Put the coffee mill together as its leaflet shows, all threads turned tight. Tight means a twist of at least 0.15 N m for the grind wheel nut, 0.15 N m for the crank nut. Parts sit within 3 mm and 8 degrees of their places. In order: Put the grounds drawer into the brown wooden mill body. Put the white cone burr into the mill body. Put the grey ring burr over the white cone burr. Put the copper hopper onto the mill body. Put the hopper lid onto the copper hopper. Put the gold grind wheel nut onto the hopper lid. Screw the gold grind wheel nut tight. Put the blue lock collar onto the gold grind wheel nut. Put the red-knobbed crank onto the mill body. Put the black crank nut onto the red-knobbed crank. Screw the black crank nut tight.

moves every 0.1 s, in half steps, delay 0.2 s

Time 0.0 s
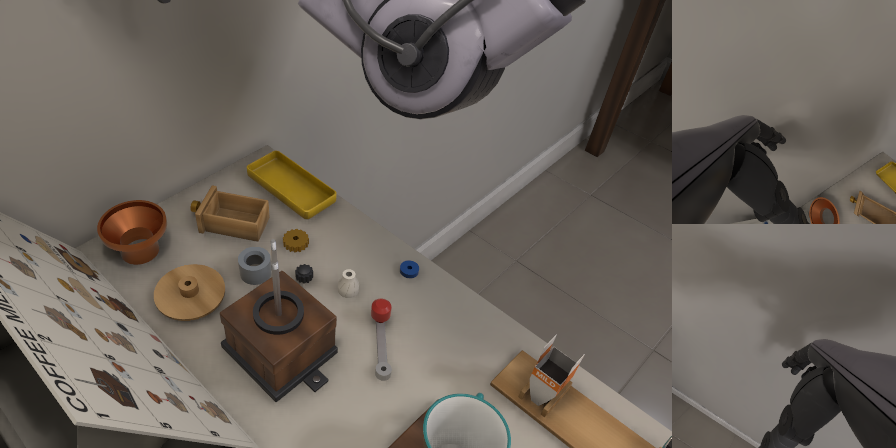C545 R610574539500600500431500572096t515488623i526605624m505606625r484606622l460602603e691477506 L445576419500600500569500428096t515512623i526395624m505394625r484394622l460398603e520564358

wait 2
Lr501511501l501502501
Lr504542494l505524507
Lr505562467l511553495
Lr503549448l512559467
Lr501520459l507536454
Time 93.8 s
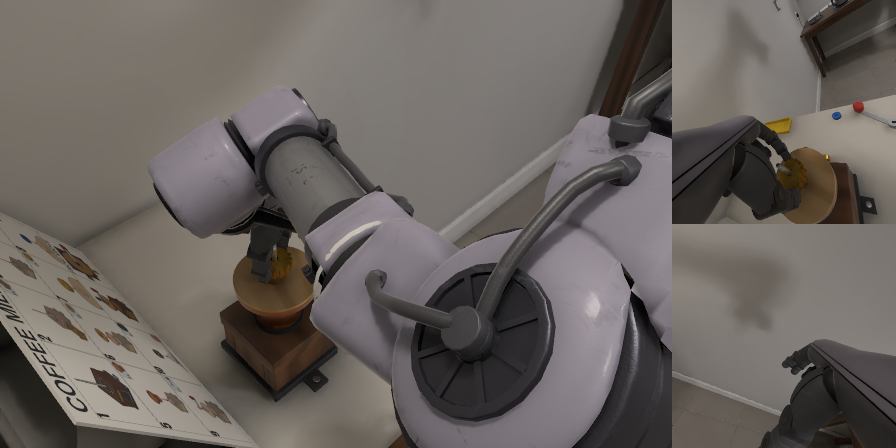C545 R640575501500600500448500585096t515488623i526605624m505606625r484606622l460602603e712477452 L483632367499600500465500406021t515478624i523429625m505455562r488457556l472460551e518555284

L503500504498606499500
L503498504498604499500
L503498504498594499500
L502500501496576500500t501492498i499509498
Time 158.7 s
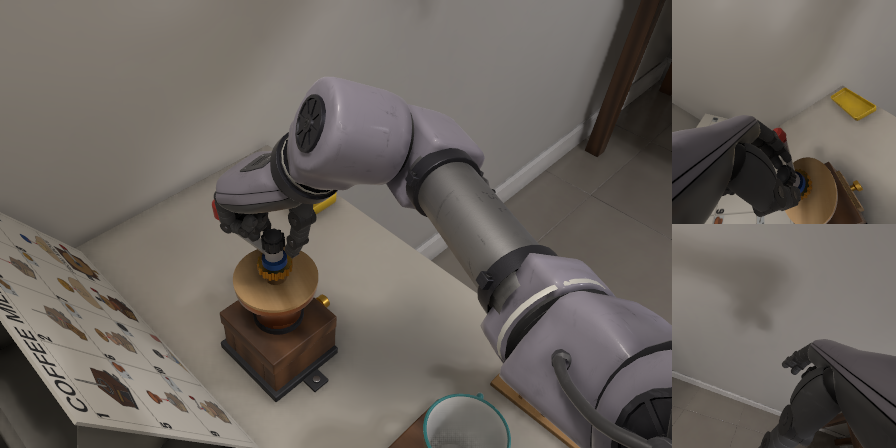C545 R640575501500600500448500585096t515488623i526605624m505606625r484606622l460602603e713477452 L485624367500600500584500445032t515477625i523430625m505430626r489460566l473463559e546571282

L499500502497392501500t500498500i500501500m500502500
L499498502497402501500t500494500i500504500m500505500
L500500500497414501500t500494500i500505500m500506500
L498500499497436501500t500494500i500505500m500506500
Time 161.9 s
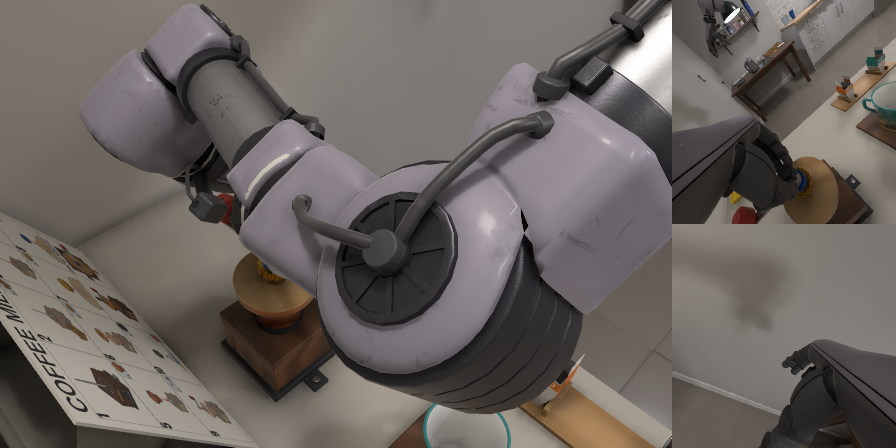C545 R640575501500600500448500585096t515488623i526605624m505606625r484606622l460602603e712477452 L485625365500600501409500458018t515470624i522437625m505437626r488457556l472460550e513562301

L501498503498540499500t500501500i500499500m500499500
L501498503497502501500
L502500501496462500500t499500500i500499500m500499500
L501500498498428499500t499500500m500499500
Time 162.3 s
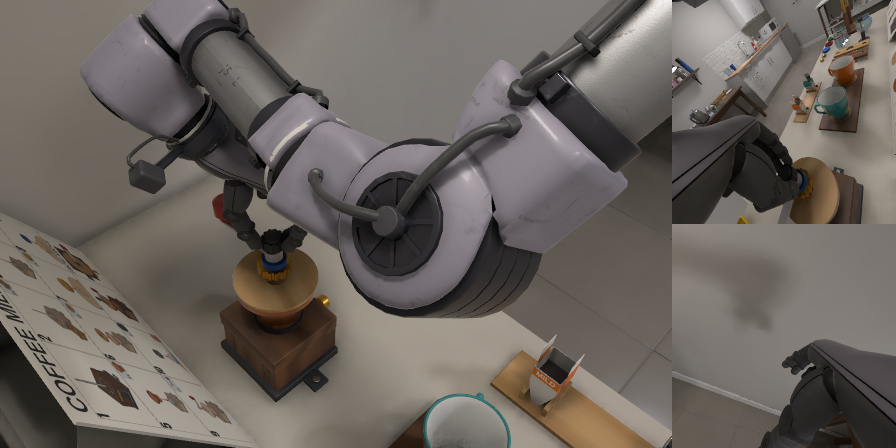C545 R640575501500600500448500585096t515488623i526605624m505606625r484606622l460602603e712477452 L485624366500600502400501497020t516471624i522436625m505436626r488457556l472460550e515567312

L501500498500406500500t500501500i500498500m500497500
L501500498500396500500t501504500i501495500m500494500r500501502l500501502
L502500501500394500500m500495500r500502506l501502505
L502500501502398501500i500498500r500503506l501503505
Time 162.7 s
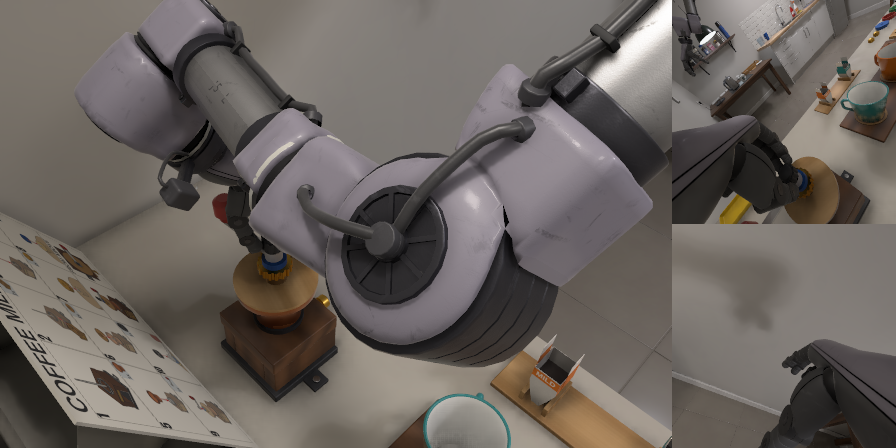C545 R640575501500600500448500585096t515488623i526605624m505606625r484606622l460602603e713477452 L485625366500600499418499443024t515473625i522434625m505433626r488457556l472460551e512556292

L503500499502404501500r500502506l500501505
L502500501503408499500r500501505l500500504
L503500504503410499500m500501500
L503500504502412501500l500500502
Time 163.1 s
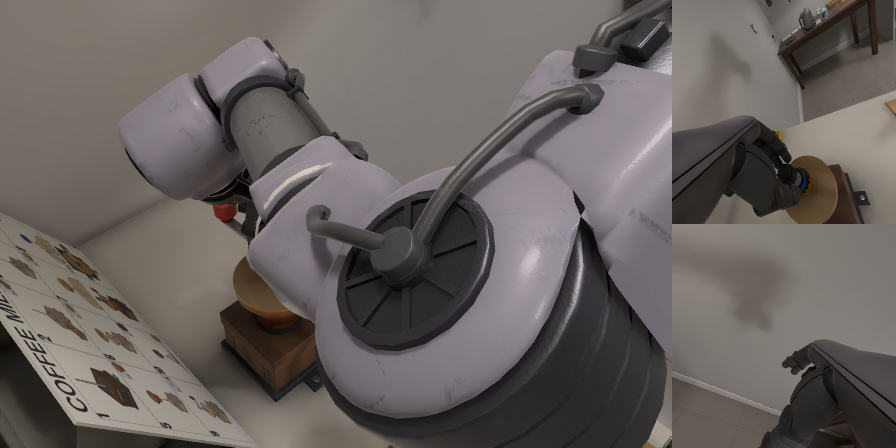C545 R640575501500600500448500585096t515488623i526605624m505606625r484606622l460602603e713477452 L485625366500600498470498405031t515476625i522430625m505429626r489460562l473463556e513546279

L503500504501404503500
L501500503501400503500
L499500502501396503500
L497500501501394503500
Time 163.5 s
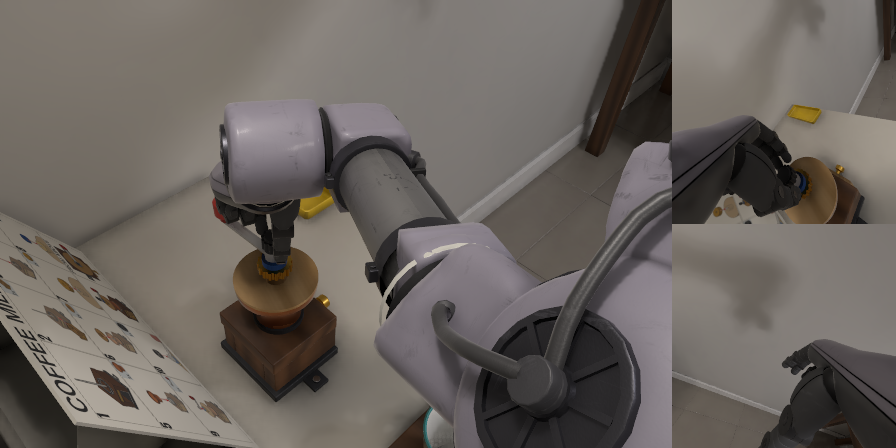C545 R640575501500600500448500585096t515488623i526605624m505606625r484606622l460602603e713477452 L485624366501600499537499407031t515476625i522431625m505430626r489460566l473462559e527554273

L497500501499394502500
L497500501497392501500
L499500502496394503500
L499500502496392503500t500497500i500502500m500503500
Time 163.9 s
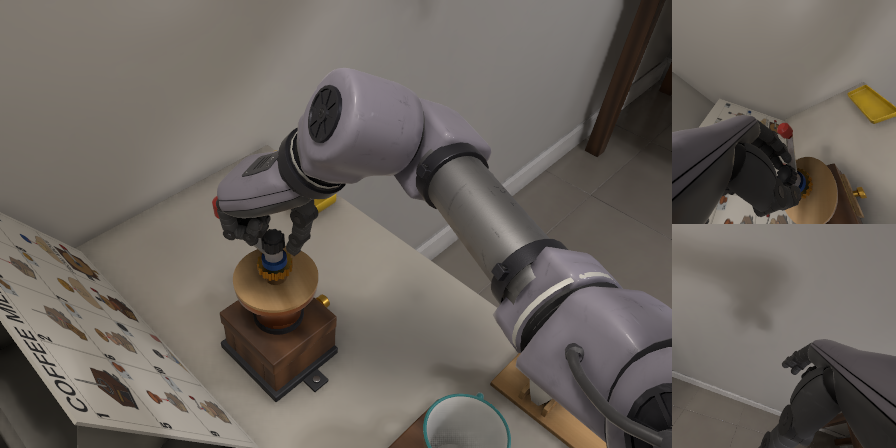C545 R640575501500600500448500585096t515488623i526605624m505606625r484606622l460602603e713477452 L485624366501600501592499461031t515476625i522431625m505430626r489460566l473462559e550574286

L499500502497404501500t500494500i500505500m500506500
L497500501497418501500m500506500
L500500500497442501500t500495500i500505500m500506500
L502500501497462501500t499500500i500505500m500501499
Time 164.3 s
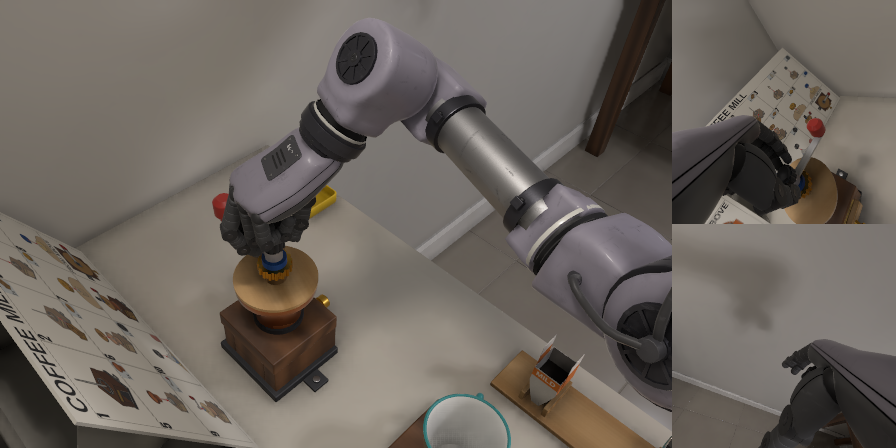C545 R640574501500600500448500585096t515488623i526605624m505606625r484606622l460602603e713477452 L485624367501600501594499535026t515474625i522433625m505433626r489460566l473462559e559584311

L500500500498478499500i500505500
L502500501498492499500t501494498i500502499m500505498
Lt501487496i500504498m500509497r500500498l500500498
Lt501486496i500505498m500509497r500500497
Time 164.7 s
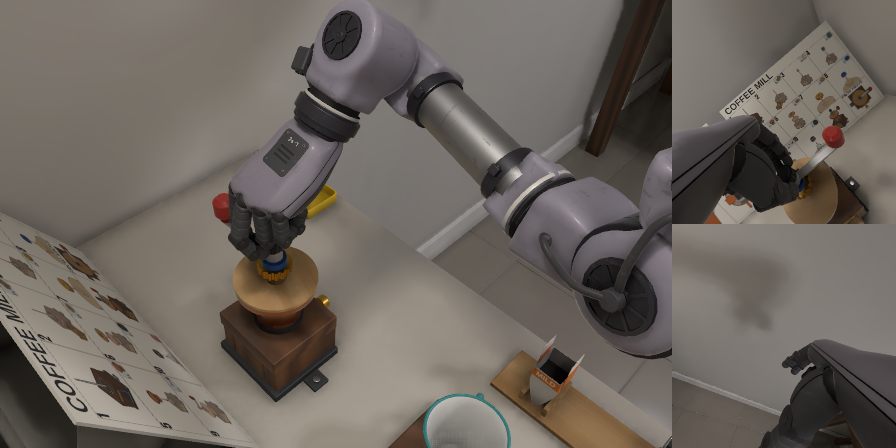C545 R640574501500600500448500585096t515488623i526605624m505606625r484606622l460602603e713477452 L484624367500600501578500562021t514472625i522437626m505434626r489460566l473462559e557585320

L500500500500504500500t501485496i499508497m500510496r500500497l500500497
L500500500500524500500m500511496r500500497
L503500499500550500500t502485496r500500497l500500498
L503500499500576500500t502484495r500500497l500500498
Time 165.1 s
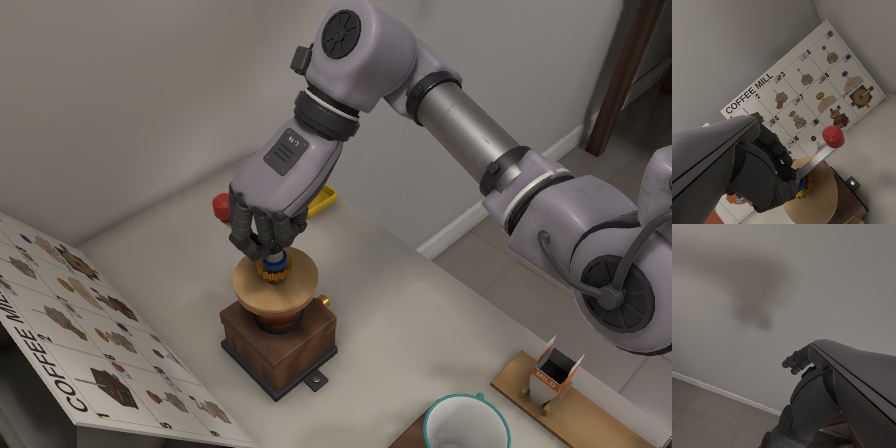C545 R640574501500600500448500585096t515488623i526605624m505606625r484606622l460602603e713477452 L484624367500600500579500561018t515470624i522437625m505436626r489460563l473462557e557586320

L503500499500596500500t501483495i499508498r500499497l500500498
L503500499500604500500r500499497l500499498
L503500499501604498500l500499498
L503500499503604499500
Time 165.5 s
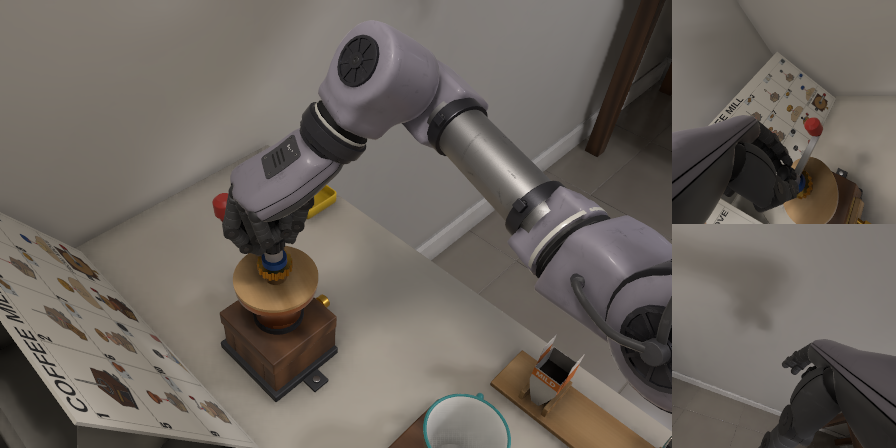C545 R640574501500600500448500585096t515488623i526605624m505606625r484606622l460602603e713477452 L485625367500600499599500512018t515470624i522437625m505436626r489460559l473462555e559583304

L503500499503604499500r500499499l500499498
L503500499501608498500
L503500499501604498500
L501500498501598498500
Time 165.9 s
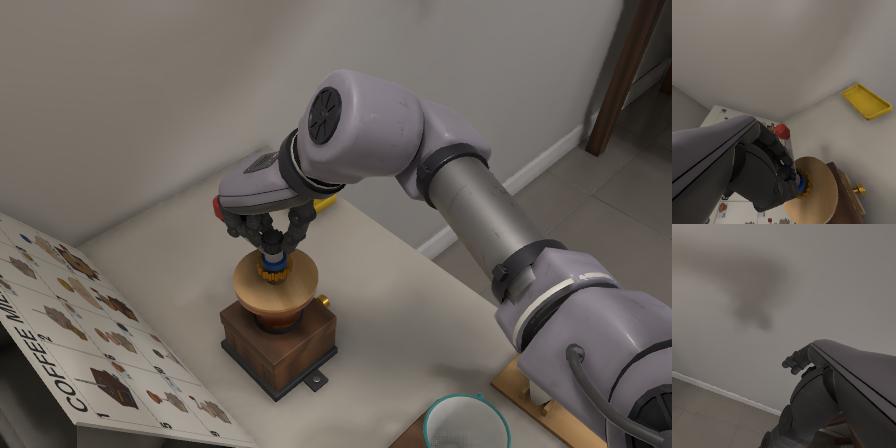C545 R640575501500600500448500585096t515488623i526605624m505606625r484606622l460602603e713477452 L485625366500600499578500438018t515470624i522438625m505436626r488459557l473461552e545569280

L501500498502592496500
L499500497502588496500
L499502497501586498500
L499500497498588499500
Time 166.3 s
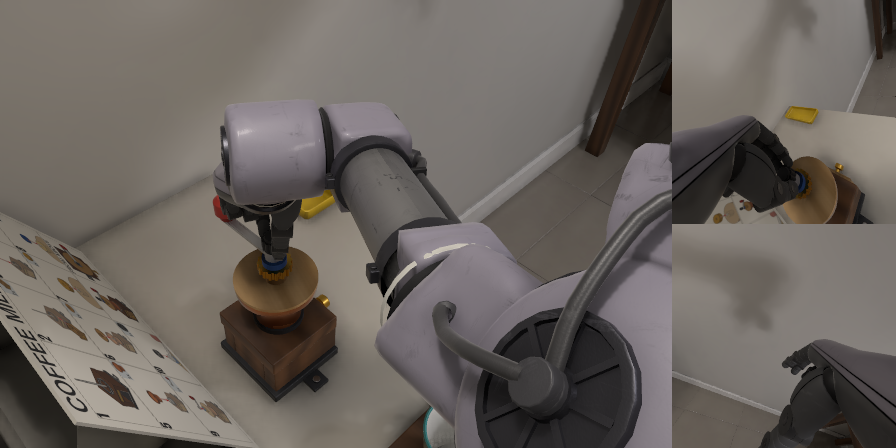C545 R640575501500600500448500585096t515488623i526605624m505606625r484606622l460602603e713477452 L485625366499600499516499401018t515470624i522438625m505437626r488458556l472461551e522550273

L499500497499596497500
L498500499500604496500
L498500499501606498500
L498500499501604498500
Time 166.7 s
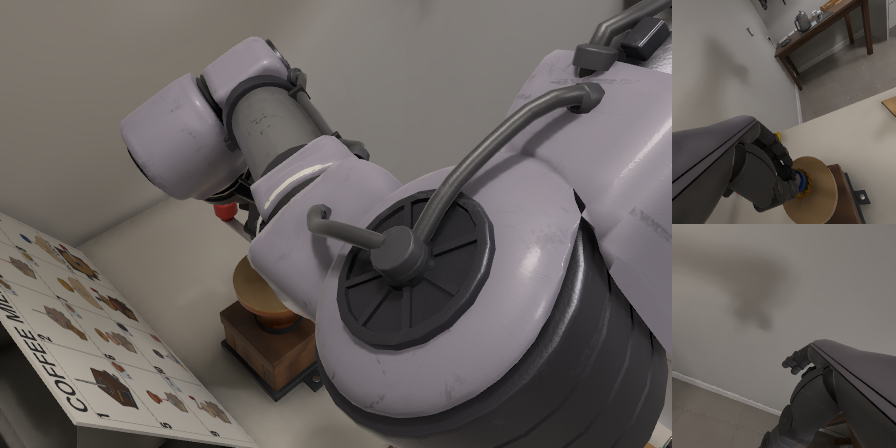C545 R640575501500600500448500585096t515488623i526605624m505606625r484606622l460602603e712477452 L485625365499600499450499413018t515470624i522438625m505437626r488458556l472461551e512549282

L497500501498590499500
L499500502496574498500t500488497i500505499m500507498
L499498502496556500500t500497500i500501500m500502500
L499498502497528501500t500501500i500499500m500499500
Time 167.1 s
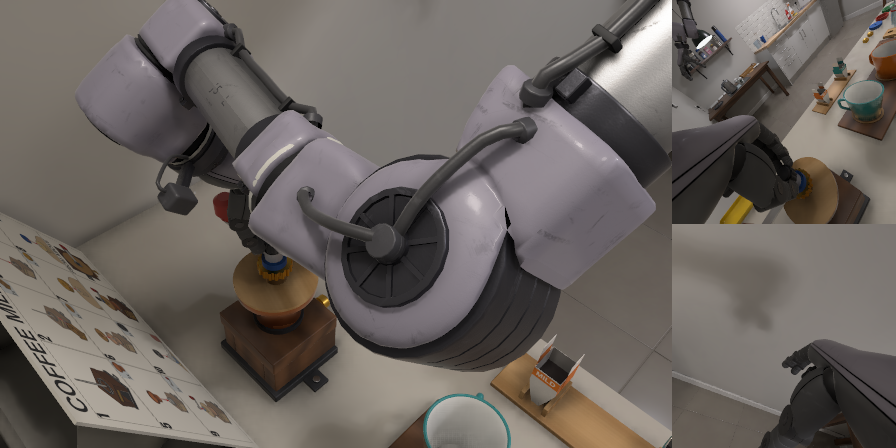C545 R640575501500600500448500585096t515488623i526605624m505606625r484606622l460602603e712477452 L485625365499600501403500477018t515470624i522438625m505437626r488458556l472461551e514565307

L500500500498486499500
L500500500498448499500t500500499m500499499
L501500498500420500500t500500499i500499500m500499500
L503500499500404500500t500503500i500496500m500496500
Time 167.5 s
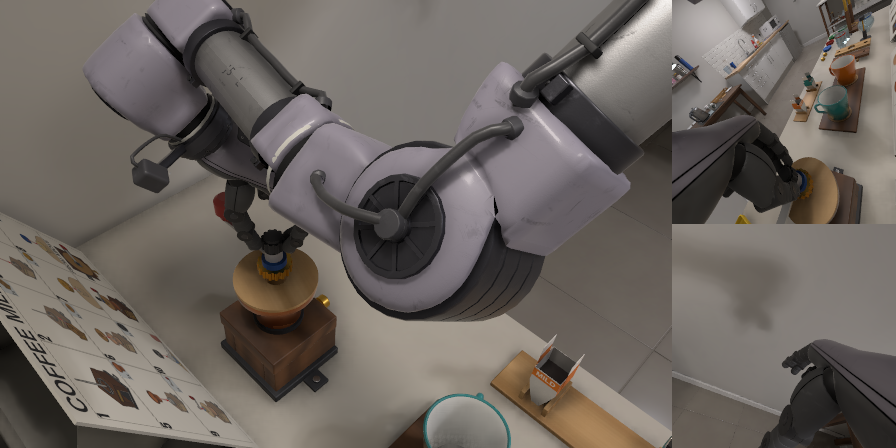C545 R640574501500600500448500585096t515488623i526605624m505606625r484606622l460602603e713477452 L485625366500600500401500489021t515473625i522436625m505436626r488458556l472461551e515566309

L502500501500396500500t500505500i501494500m500495500r500501504l500501503
L502500501502396501500t500504500r500501505l500501504
L502500501502400501500t500501500r500501505l500501505
L503500504502406501500r500501505l500501505
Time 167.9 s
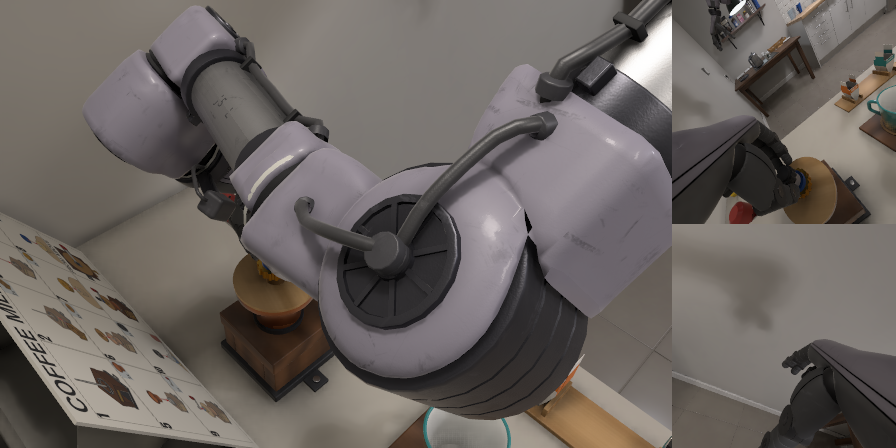C545 R640574501500600500448500585096t515488623i526605624m505606625r484606622l460602603e713477452 L485625365499600498430499429028t515475624i522432625m505432626r488458557l472461552e512554289

L504500505504408502500r500501504
L503498504504410502500r500500503
L503498504504410502500l500500501
L500500504504406502500r500500501
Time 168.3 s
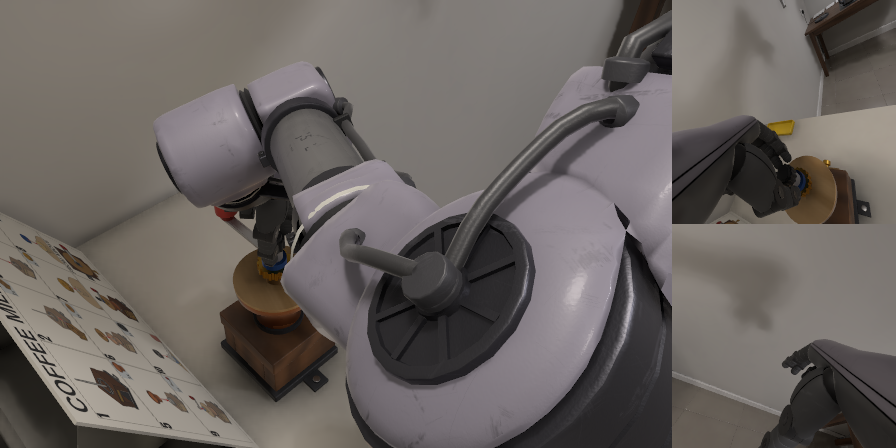C545 R640574501500600500448500585096t515488623i526605624m505606625r484606622l460602603e713477452 L485625366500600498495498400031t515476624i523430625m505430626r489460564l473462558e516546275

L501502503501400503500
L499500502499398502500
L498498504501394503500
L496498503499392502500
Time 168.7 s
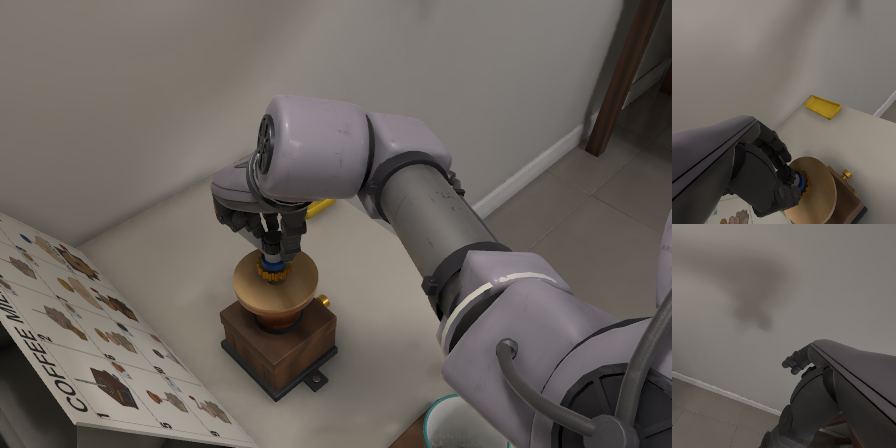C545 R640575501500600500448500585096t515488623i526605624m505606625r484606622l460602603e713477452 L485625366501600499560499420031t515476624i523430625m505430626r489460566l473462559e536561275

L497500501499394502500
L497500501497396501500
L499500502497404501500t500497500i500504500m500504500
L499500502496414503500t500495500i500505500m500506500
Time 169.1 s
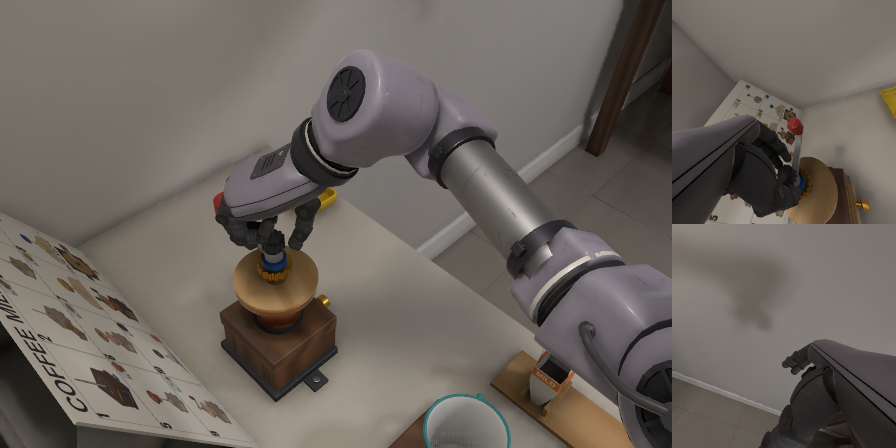C545 R640574501500600500448500585096t515488623i526605624m505606625r484606622l460602603e713477452 L485624366501600501599499487031t515476624i523430625m505430626r489460566l473462559e556580295

L499500502497430501500t500495500i499505500m500506500
L499500502497450501500t500496500i499505500m500506500
L498500499497472501500t500496500i499506500m500501499
L503500499498488499500t500501500i499506500
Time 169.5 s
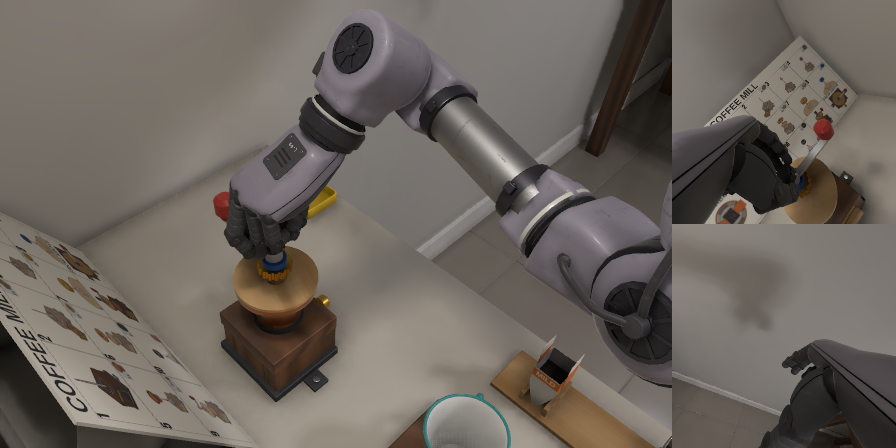C545 R640574501500600500448500585096t515488623i526605624m505606625r484606622l460602603e713477452 L485625367500600501588499548023t515472624i522434625m505434626r489460566l473462559e558585315

Lt500496499i500502499m500505498
Lt501490497i500505498m500509498r500500498l500500498
L502502501t502484495i499508497m500510497r500500497
L502502501500514500500t502483495i499509497m500510496r500500497l500500497
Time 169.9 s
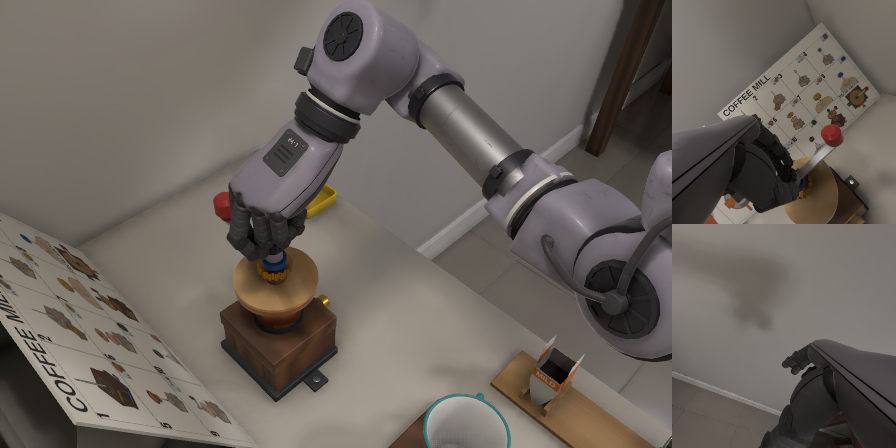C545 R640575501500600500448500585096t515488623i526605624m505606625r484606622l460602603e713477452 L484624367500600500581500559021t515472625i522437626m505435626r489460566l473462559e557585319

L502500501500536500500r500500497
L502500501500562500500t501484495r500500497l500500498
L502500501500586500500r500500497l500500498
L503500499503598499500r500500497l500500498
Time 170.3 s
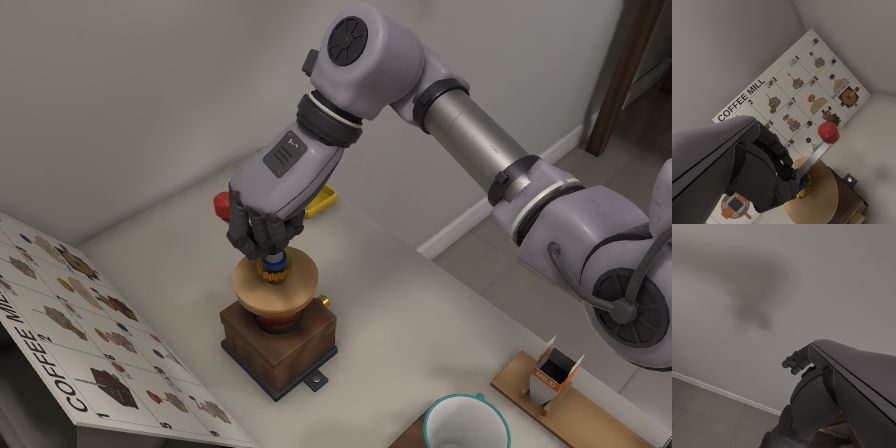C545 R640575501500600500448500585096t515488623i526605624m505606625r484606622l460602603e713477452 L485625367500600500587500549018t515470624i522437625m505436626r489460562l473462556e558585316

L503500499503600499500
L503500499502602501500r500499498l500499498
L503500499501602498500
L503500499501602498500
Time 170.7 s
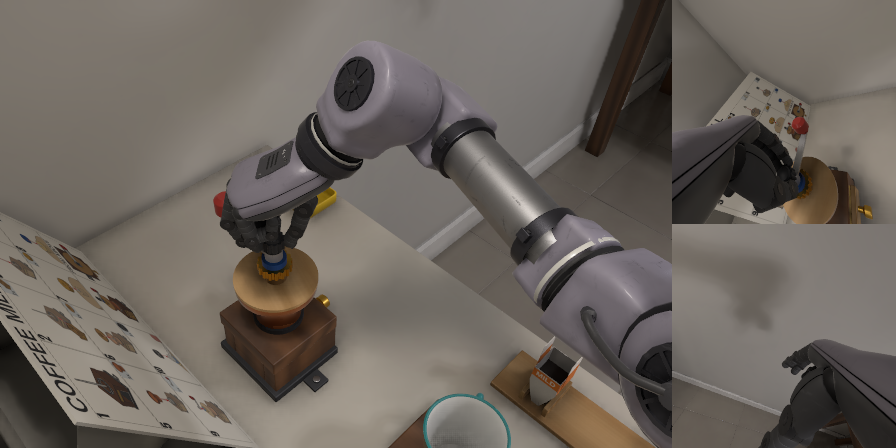C545 R640575501500600500448500585096t515488623i526605624m505606625r484606622l460602603e713477452 L485625367500600499598500481018t515470624i522438625m505437625r489460559l473462554e555579294

L503500499503600499500m500509497r500499498l500499498
L501500498504598497500
L501500498502592496500
L501500498501588498500
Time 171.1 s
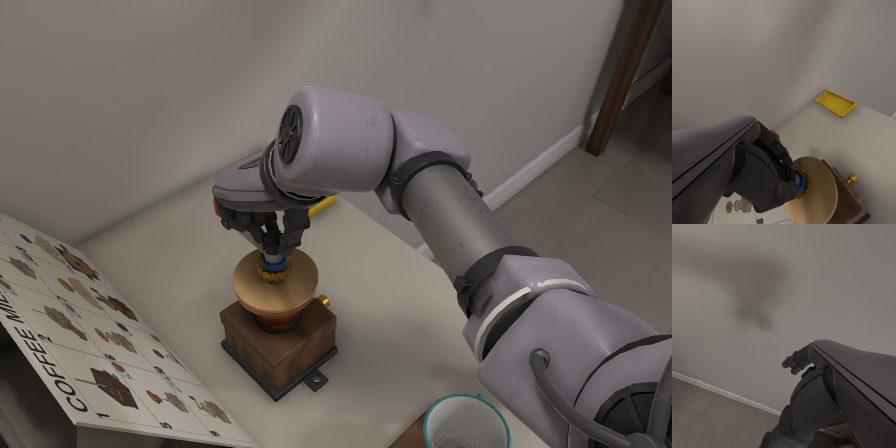C545 R640575501500600500448500585096t515488623i526605624m505606625r484606622l460602603e713477452 L485625366499600499557500418018t514470624i522438625m505436625r488459557l473461552e536561275

L498502499501586498500
L498500499499584497500
L498500499498588499500
L498500499501598498500
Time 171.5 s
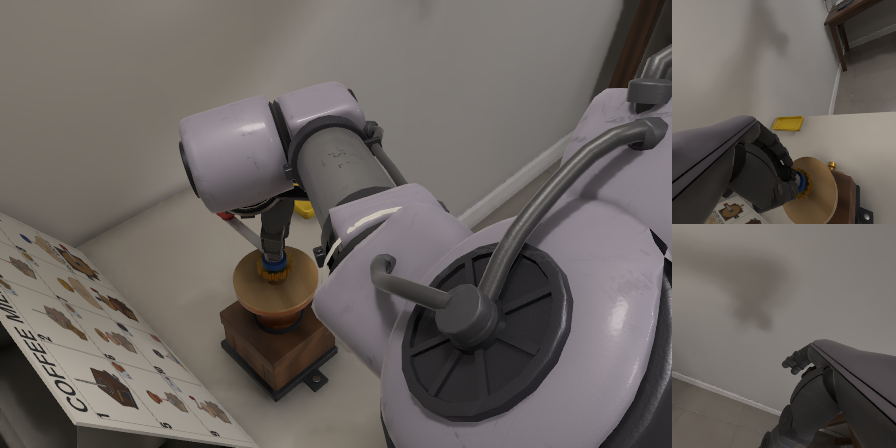C545 R640575501500600500448500585096t515488623i526605624m505606625r484606622l460602603e713477452 L485625366499600500492500400018t515470624i522438625m505437625r488458556l472461551e516546275

L498500499499602497500
L498500499499602497500
L500500500498594499500
L499500502498578499500t501486496i499507498m500507498r500499500l500499500
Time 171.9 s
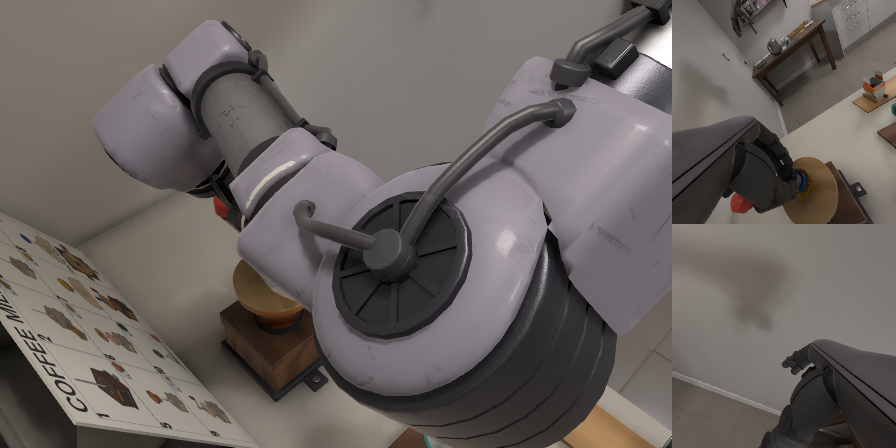C545 R640575501500600500448500585096t515488623i526605624m505606625r484606622l460602603e712477452 L485625365499600500429500429018t515470624i522438625m505437626r488458556l472461551e512554289

L499498502496562498500t500494498i500503499m500503499
L499498502496540500500t499500500i500499500m500499500r500501500l500501500
L502500501497502501500t499500500r500501500l500501500
L502500501497462501500t499500500m500499500
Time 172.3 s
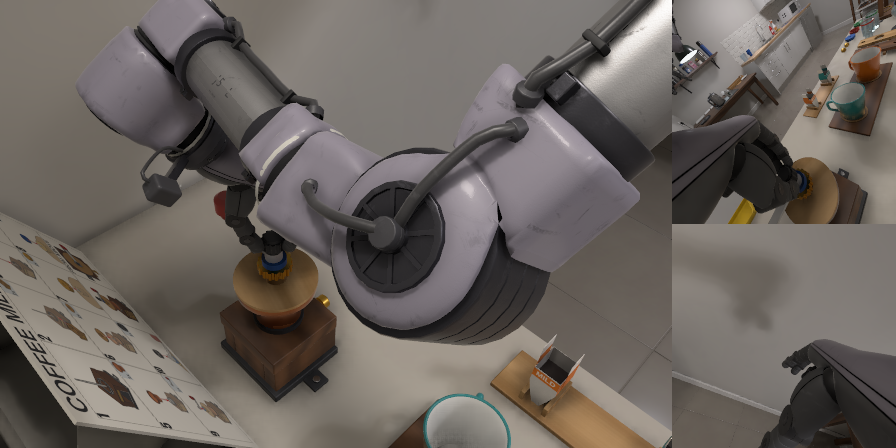C545 R640575501500600500448500585096t515488623i526605624m505606625r484606622l460602603e712477452 L485625365500600501402501481019t516471624i522438625m505437626r488457556l472460551e514565307

L501500498498430499500t500500499i500499500m500499500
L502500501500408500500t501501500i500498500m500497500
L503500499500396500500t501504500i501493500m500494500r500500502l500500502
L503500499500394500500t500504500i501494500r500501505l500501504
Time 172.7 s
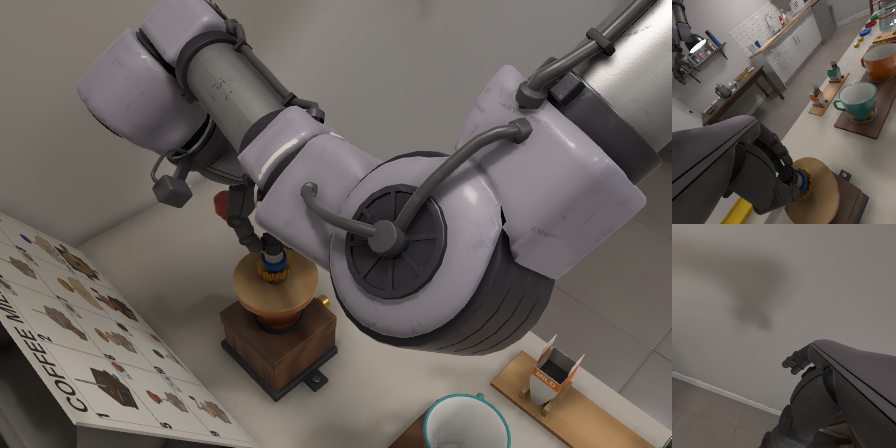C545 R640574501500600500448500585096t515488623i526605624m505606625r484606622l460602603e713477452 L485625366500600500408500460023t515473624i522436625m505436626r488458556l472461551e513562301

L500500500500398500500t499502500i500497500r500502507l500501506
L501502503502406501500r500502506
L503502504504410502500r500500505l500501504
L503500504504412502500
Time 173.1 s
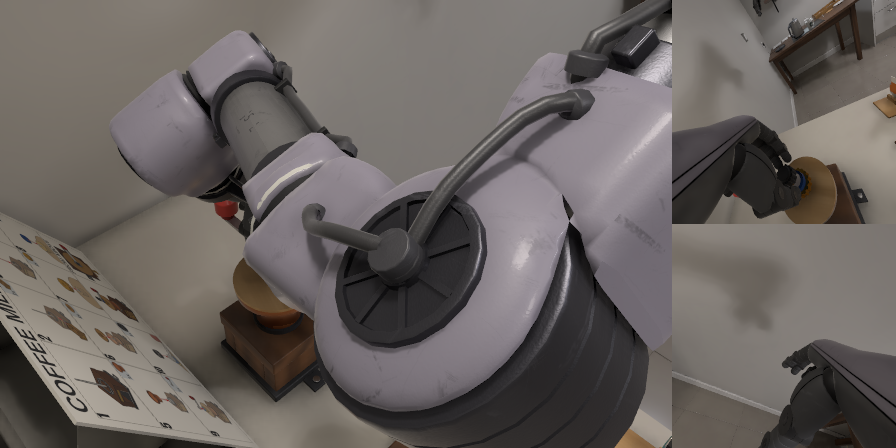C545 R640575501500600500448500585096t515488623i526605624m505606625r484606622l460602603e713477452 L485625365500600498462498408032t515477624i523430625m505430626r489460561l473462555e513547280

L503498504502410501500l500500502
L501500503502404501500r500500501l500500501
L499500502501398503500
L496500503499394502500
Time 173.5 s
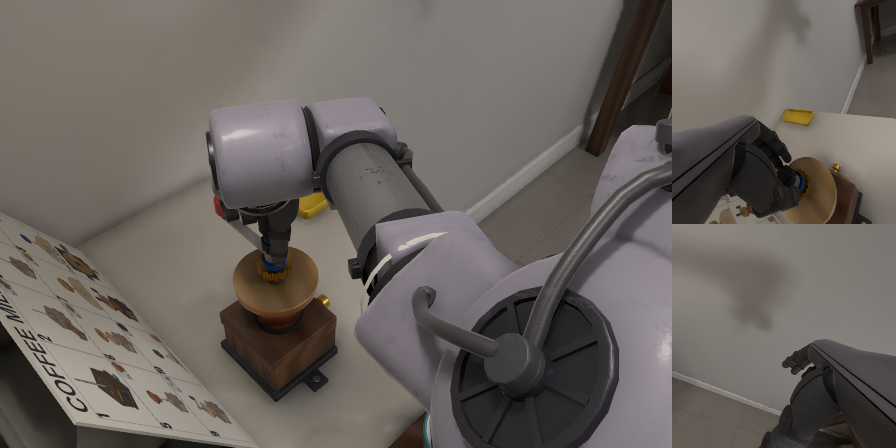C545 R640575501500600500448500585096t515488623i526605624m505606625r484606622l460602603e713477452 L486625366501600499527499404032t515477624i522430625m505430626r489460565l473463559e524552273

L496500503498394504500
L496500503498392504500
L499500502499394502500t500498500i500502500m500503499
L497500501499406502500t500495500i500505500m500506499
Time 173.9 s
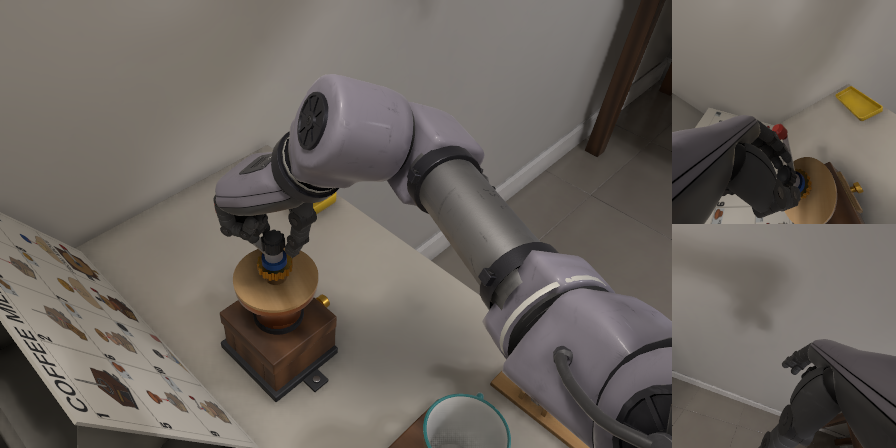C545 R640575501500600500448500585096t515488623i526605624m505606625r484606622l460602603e713477452 L485625367501600500586499450032t515477624i522430625m505430626r489460566l473463559e547572283

L498500499496418503500i500505500
L500500500497440501500t500496500i500505500m500505500
L500500500497462501500t500496500i500505500m500499500
L500500500497480501500t500496500i499506500
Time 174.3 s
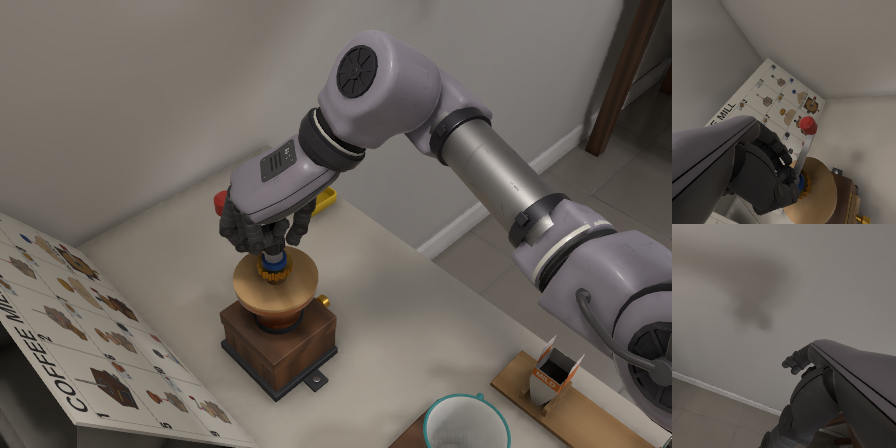C545 R640574501500600500448500585096t515488623i526605624m505606625r484606622l460602603e713477452 L485625367501600501598499518023t515473624i522435625m505434625r489460566l473463559e559583305

Lt501496499i500502499m500502499
Lt501492497i500504498m500507498r500500498l500500498
Lt502489497i500506498m500508498r500500497
L501500498500506500500t501486496i499508498m500508498r500500497l500500497
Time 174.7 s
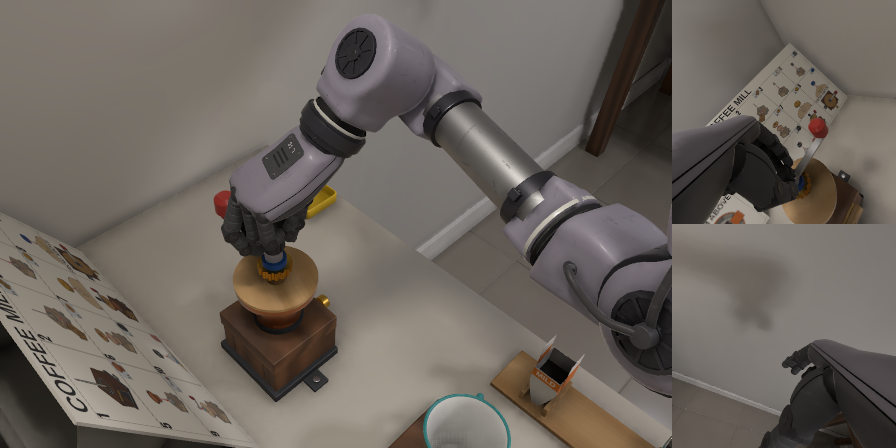C545 R640574501500600500448500585096t515488623i526605624m505606625r484606622l460602603e713477452 L485625367500600500594500535020t515471625i522437626m505434625r489460566l473463559e559585311

L501500498500540500500t502478493i499512496m500512496r500500497
L503500499500576500500t502475490i499513495m500513494r500500497l500500498
L504500497500594500500t503471488i499514494m500515493r500500497l500500498
L502500496500598500500t503468486i499516494m500516493r500500497l500500498
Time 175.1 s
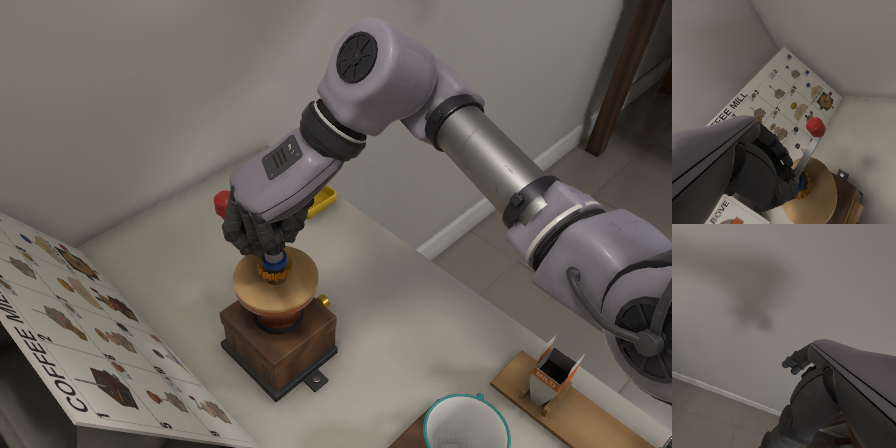C545 R640574501500600500448500585096t515488623i526605624m505606625r484606622l460602603e713477452 L485625367500600500597500523017t515469624i522438625m505436625r489460562l473463556e559584307

L502500496500600500500t504465483i499517493m500518491r500499497l500499498
L502498496500596500500m500518492l500499498
L500498496503580499500r500499498l500499498
L499498497503564499500t503466484r500499498l500499498
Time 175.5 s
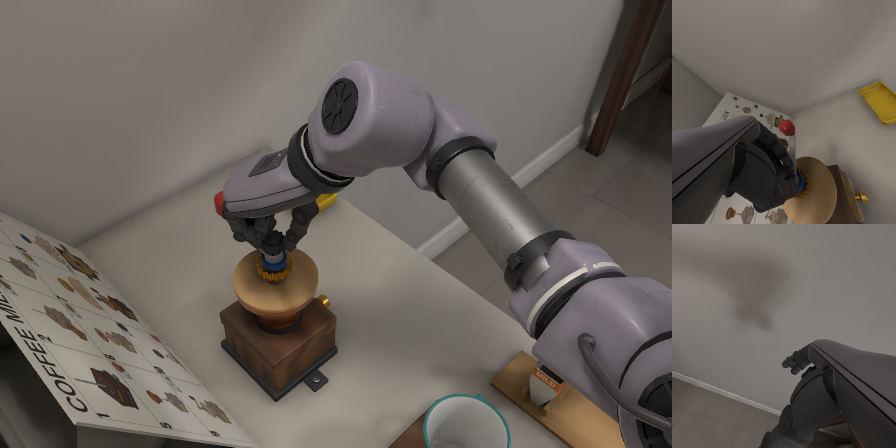C545 R640574501500600500448500585096t515488623i526605624m505606625r484606622l460602603e713477452 L485625367500600499588500453016t515468624i522439625m505436625r488459558l473462554e550574285

L499498497500558500500
L499500497500558500500
L499500497501558498500
L499498497501558498500
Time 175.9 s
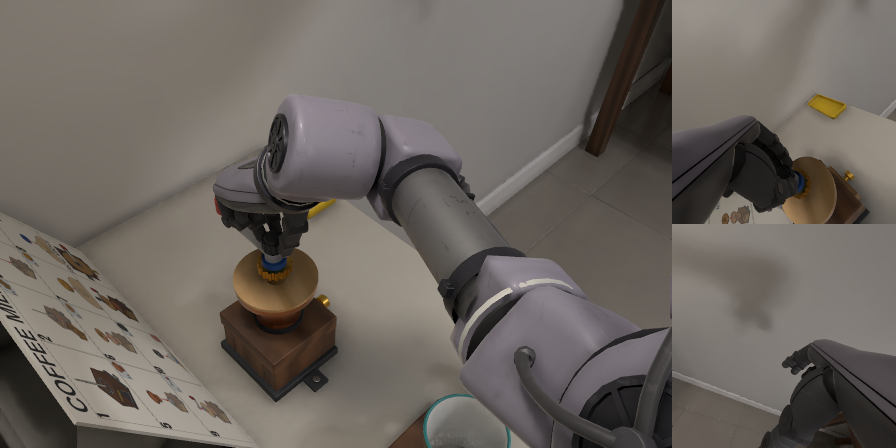C545 R640574501500600500448500585096t515488623i526605624m505606625r484606622l460602603e713477452 L486625366499600500552500414016t516468624i522439625m505436625r488458556l472461551e534559274

L498498499500556500500
L498498499500556500500
L496500498501558498500
L496500498501560498500
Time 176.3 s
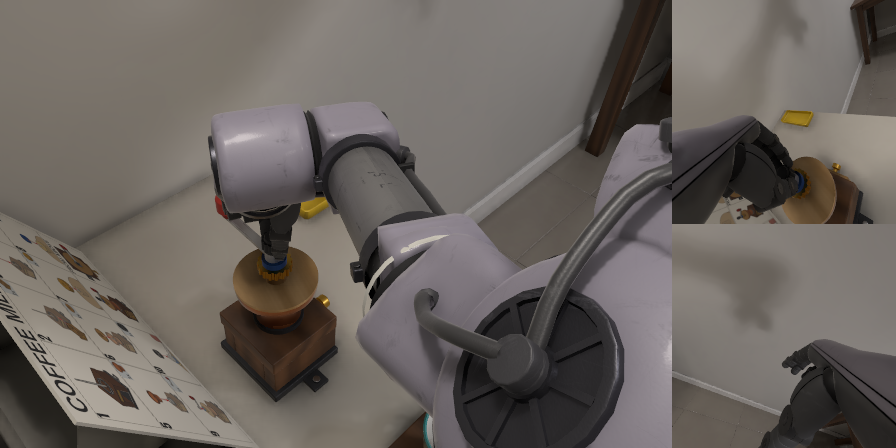C545 R640575501500600500448500585096t515488623i526605624m505606625r484606622l460602603e713477452 L486625366499600500511500401016t516468624i522439625m505436625r488458556l472461551e521548273

L498498499500558500500
L498498499500560500500
L498498499498560499500t500466484m500518491r500499500l500499499
L498498499498556499500
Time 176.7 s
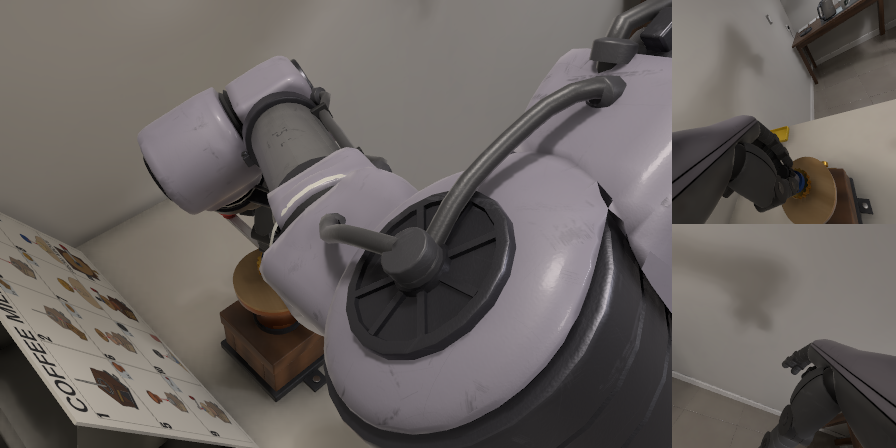C545 R640575501500600500448500585096t515488623i526605624m505606625r484606622l460602603e713477452 L485625365499600501469500405016t517468624i522439625m505436625r488458556l472461551e513545278

L498498499500544500500
L499498502500528500500
L499498502500522500500
L500500500500498500500t498466484
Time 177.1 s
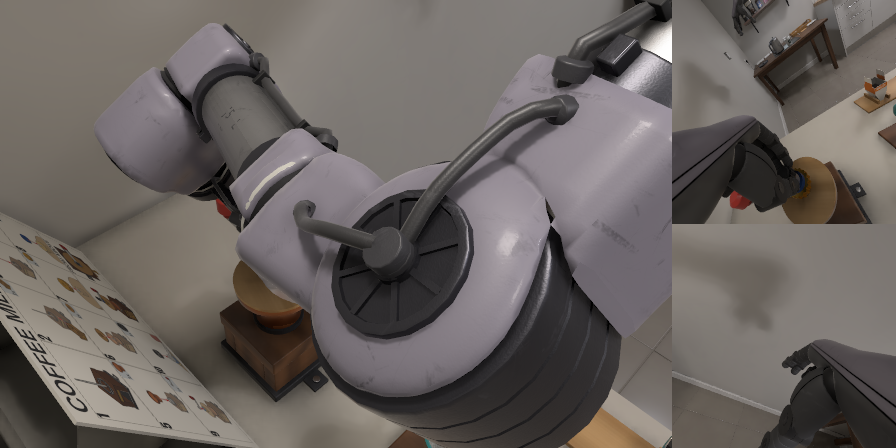C545 R640574501500600500448500585096t515488623i526605624m505606625r484606622l460602603e712477452 L485625365499600501435500424016t518468624i522439625m505436625r488457556l472460550e512551286

hold
hold
hold
hold
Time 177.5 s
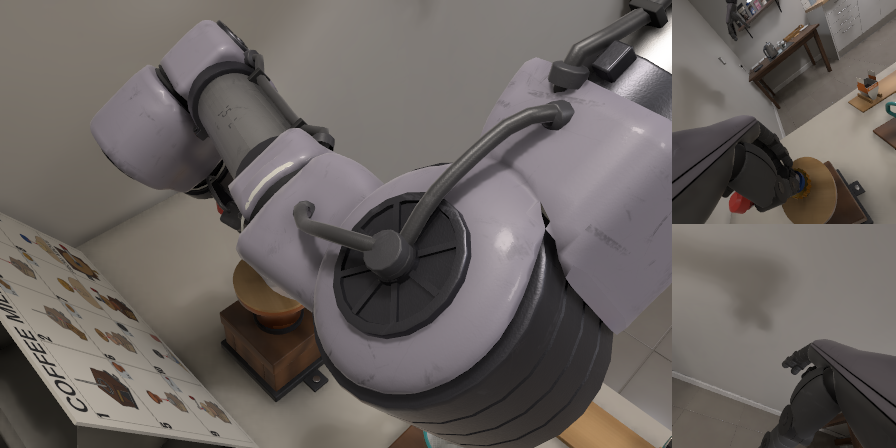C545 R640575501500600500448500585096t515488623i526605624m505606625r484606622l460602603e713477452 L485625365499600501433500425016t518468624i522439625m505436625r488457556l472460550e512552287

L500498500t498471487i499515494m500515493
Lt498487496i500506498m500507498
Lt500501500i500499500m500501500
Lm500499500
hold
Lt499500500i500499500m500499500
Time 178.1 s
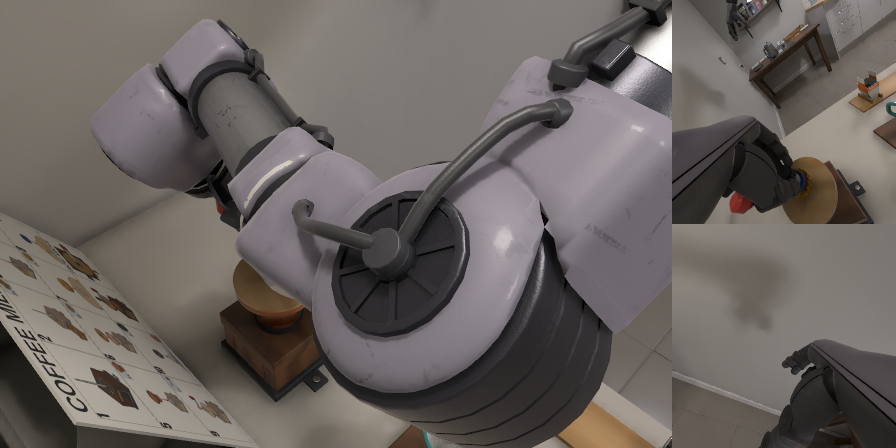C545 R640574501500600500448500585096t515488623i526605624m505606625r484606622l460602603e713477452 L485625365499600501433500425019t518470624i522437625m505436625r488457556l472460550e512552287

Lt499501500i500498500m500498500
Lt499506500i501494500m500494500r500501502l500501502
Lt498511499i501491500m500490499r500501505l500501504
Lt498508500m500494500r500501505l500501504
Lt498504500m500498500r500501505l500501505
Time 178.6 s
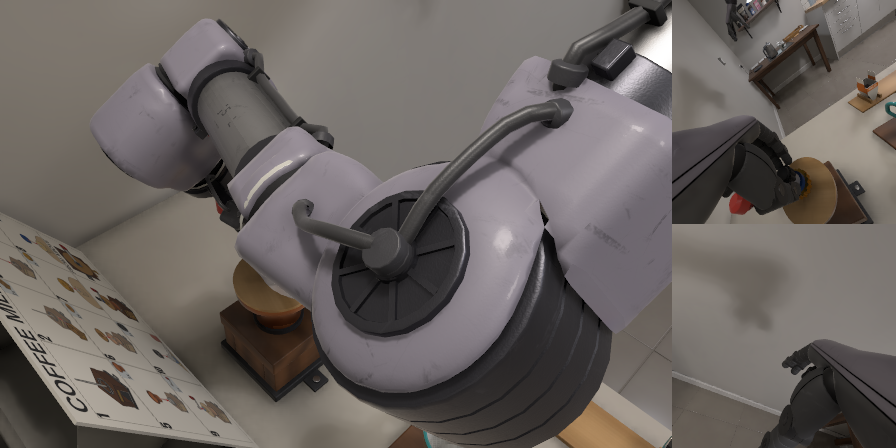C545 R640574501500600500448500585096t515488623i526605624m505606625r484606622l460602603e713477452 L485625365499600501433500426028t517474624i522432625m505430625r488458557l472461552e512552287

L500496500i500498500r500501505l500501504
L506480501t500504500i500495500m500496500r500501504l500501504
L514464503500498500500t500507500i501492500m500493500r500501503
L530466507500490500500t500510500i501490500m500490500
